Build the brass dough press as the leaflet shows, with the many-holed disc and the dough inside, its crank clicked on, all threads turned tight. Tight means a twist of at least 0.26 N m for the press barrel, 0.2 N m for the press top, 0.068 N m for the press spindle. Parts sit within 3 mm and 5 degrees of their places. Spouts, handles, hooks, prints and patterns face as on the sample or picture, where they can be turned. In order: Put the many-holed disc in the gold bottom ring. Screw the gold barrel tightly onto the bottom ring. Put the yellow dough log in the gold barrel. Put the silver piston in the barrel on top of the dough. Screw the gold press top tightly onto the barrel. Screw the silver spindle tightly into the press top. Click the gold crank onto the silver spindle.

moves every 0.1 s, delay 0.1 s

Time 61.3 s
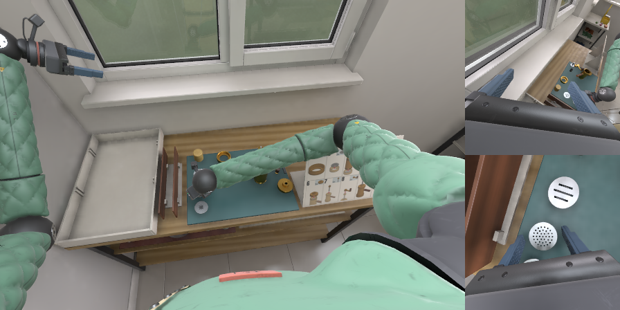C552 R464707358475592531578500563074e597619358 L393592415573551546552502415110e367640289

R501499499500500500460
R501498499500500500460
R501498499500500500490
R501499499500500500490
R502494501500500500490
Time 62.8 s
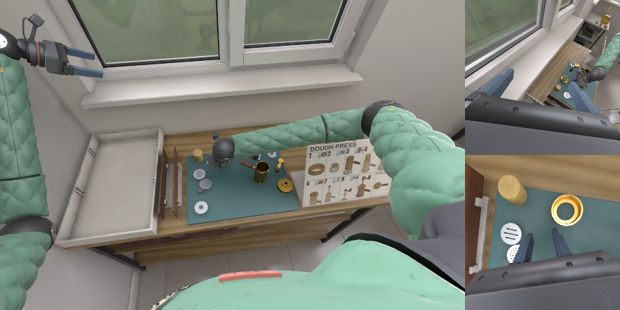C552 R484697387481592534587500549026e613605358 L393592415573551546552502415110e366640289

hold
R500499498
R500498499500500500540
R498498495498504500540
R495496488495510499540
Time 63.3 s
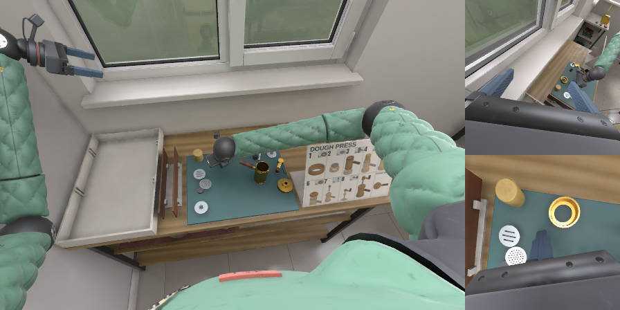C552 R484697388481592534588500548006e614605358 L393592415573551546552502415110e367640289

R491498480492515498540
R487501477490518499530
R486505477490518499500
R487507477490518500500e477517500
R487508477491518500500
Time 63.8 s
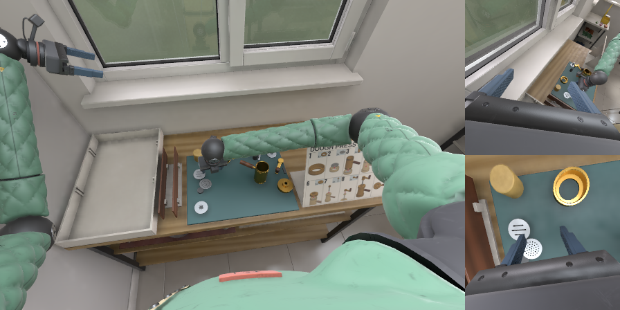C552 R478698378490597524597504522068e607612358 L393592415573551546552502415110e367640289

R487508476491518501500
R489508479491516502500
R491508483492514502500
R494506488494511502500
R497503493497506501500
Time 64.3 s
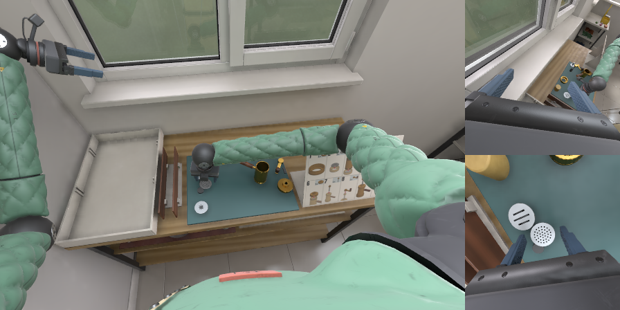C552 R473702369493599511600508494068e600621356 L393592415573551546552502415110e367640289

R500501497499503501500
hold
hold
hold
R500501500
R500504499
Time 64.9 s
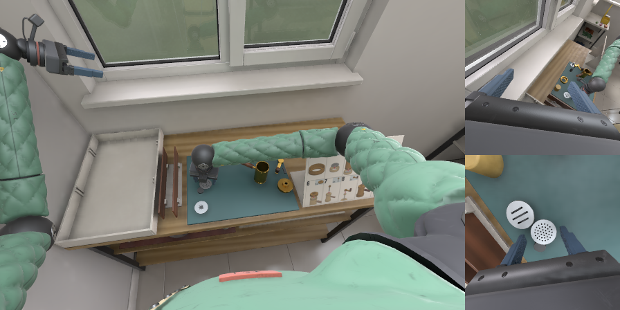C552 R471704367492599509599509488068e599623354 L393592415573551546552502415110e367640289

R500506499
R501506499
R501505499
R501505499
R501503499
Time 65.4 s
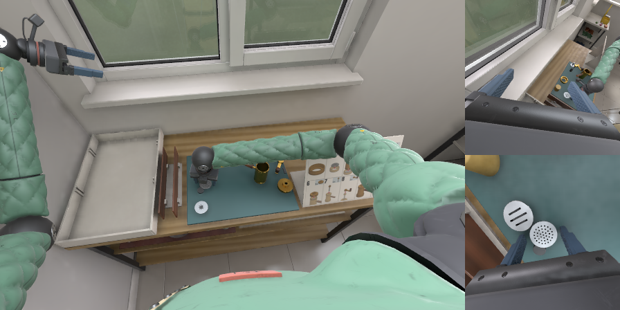C552 R471707367492599509599509488068e599624354 L393592415573551546552502415110e367640289

hold
R501499499
R501499499501500500460
R501499499501500500460
R501499499500500501460
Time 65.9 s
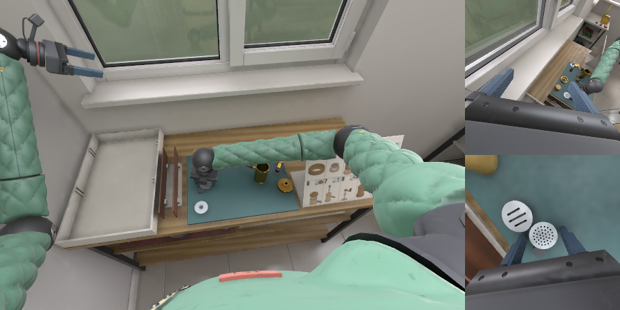C552 R471708367492599510599509488068e598625353 L393592415573551546552502415110e367640289

R501499499500500501460
R501499499500500500490
R501499499500500500490
R503493502500498500490
R505484506501494499500e500487509
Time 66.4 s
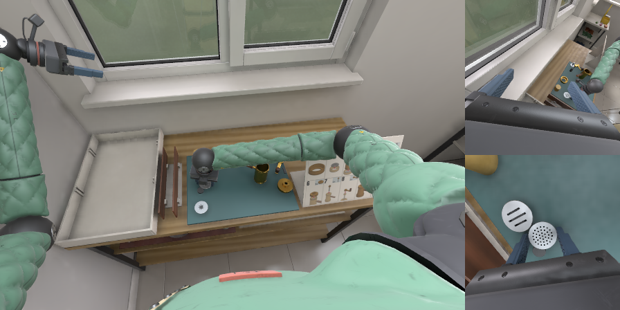C552 R471708367492599510599509488055e599625353 L393592415573551546552502415110e367640289

R511479516503490498500e504479512
R519480528504485497500e510474513
R526485537504482497500e515473511
R528487540505482498500e516474509
R528489541506482498500
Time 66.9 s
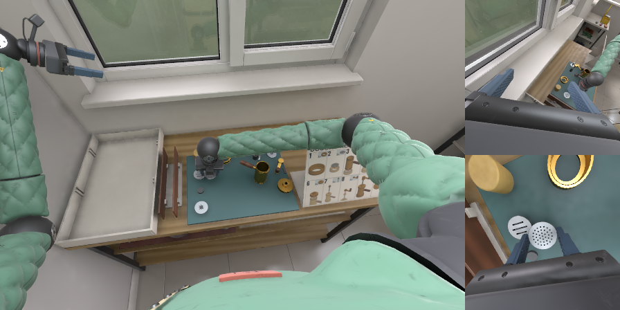C552 R478700377493599513599506509055e604615358 L393592415573551546552502415110e367640289

R527492540506481498500
R523498534505484499500
R516504525504488499500
R510507514503492499500
R504504506502496500500
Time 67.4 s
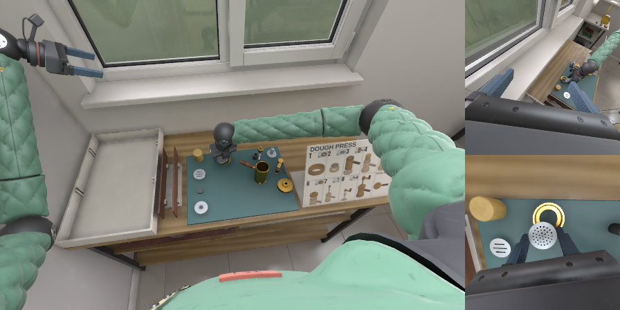C552 R490699396491598519593501538055e612605359 L393592414573551546552502415110e366640289

R502501501501498500500
hold
hold
R500499499
hold
R500500503
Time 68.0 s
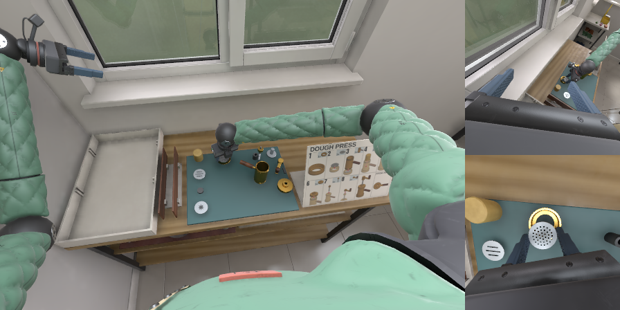C552 R491700398491597521591500542055e613605359 L393592414573551546552502415110e366640289

R500501509
R500503512
R500503510
R500503505
R500504501e492501503
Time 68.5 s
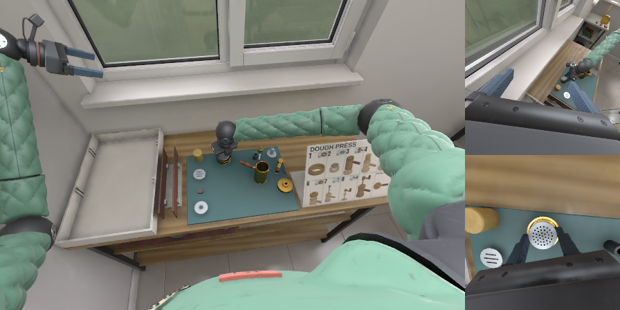C552 R491702402491597521591500542055e612605359 L393592414573551546552502415110e366640289

R501503499
hold
R501499500
hold
hold
R500498499
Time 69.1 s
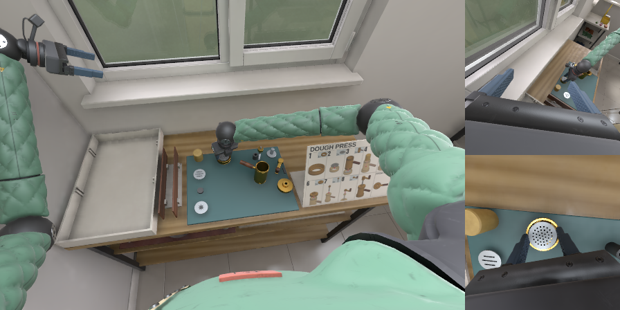C552 R491704403491597521591500542055e611605360 L393592415573551546552502415110e366640289

R500498499500500500510
R500498499500500500507
R501498499
hold
R502497498500499500500
R505489496499496500500
